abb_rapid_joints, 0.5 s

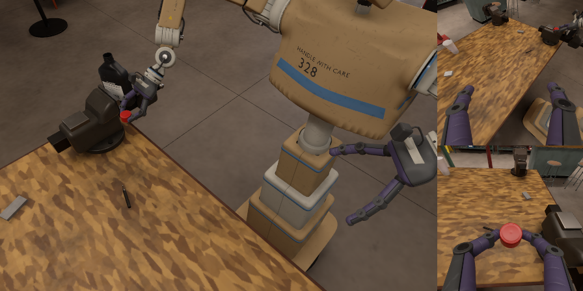R joints -49 131 -2 109 11 -29 -141, 520 -463 263, 80 -4 -60, -5 -100 0, 31, tips 0 -23 144, 0 25 145. L joints 114 61 -74 115 -70 17 -160, 439 223 498, 48 -55 -68, -75 -67 1, 126, tips 0 75 146, 0 -74 147. Torso joints 673. Camera 817 264 962, -46 -45 -77, -70 72 0
T_ROB_R: MoveAbsJ [-49.4,131.4,-2.3,108.8,11.4,-28.7,-141.0], vmax, fine, tool0;
T_ROB_R: g_MoveTo 31.0;
T_ROB_R: Set_thumb [0.0,-22.9,144.2];
T_ROB_R: Set_index [0.0,24.7,145.4];
T_ROB_L: MoveAbsJ [113.7,60.5,-73.9,114.8,-70.3,16.6,-160.2], vmax, fine, tool0;
T_ROB_L: g_MoveTo 126.1;
T_ROB_L: Set_thumb [0.0,74.8,146.1];
T_ROB_L: Set_index [0.0,-73.6,147.0];
Set_torso [672.8];

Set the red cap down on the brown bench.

T_ROB_R: MoveAbsJ [-52.0,130.6,-0.9,107.6,12.3,-29.0,-141.9], vmax, fine, tool0;
T_ROB_R: g_MoveTo 16.1;
T_ROB_R: Set_thumb [0.0,16.1,121.2];
T_ROB_R: Set_index [0.0,-31.6,103.5];
T_ROB_L: MoveAbsJ [113.7,60.5,-73.9,114.7,-70.3,16.6,-160.2], vmax, fine, tool0;
T_ROB_L: Set_thumb [0.0,74.7,146.1];
T_ROB_L: Set_index [0.0,-73.8,147.0];
